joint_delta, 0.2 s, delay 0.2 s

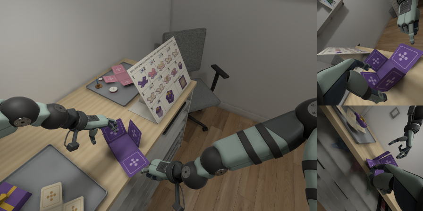R joints 109 18 50 133 13 33 -70, 331 46 27, 10 10 -99, 34 93 13, 0, tips 28 66 79, 25 92 102, 5 34 54, -8 31 49. L joints 141 75 43 128 48 -5 -78, 422 251 122, 0 0 -100, -74 67 0, 75, tips 13 3 104, 20 -83 106, 5 -86 105, -8 -34 56. Torso joints 735. Base. Camera 134 12 610, 69 8 -72, 12 -99 0

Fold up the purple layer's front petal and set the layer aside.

Rt500500500i500499500m500499500r500500501 L496508496500494502492486t500489500i500502499m500509500r500500500 B500500500
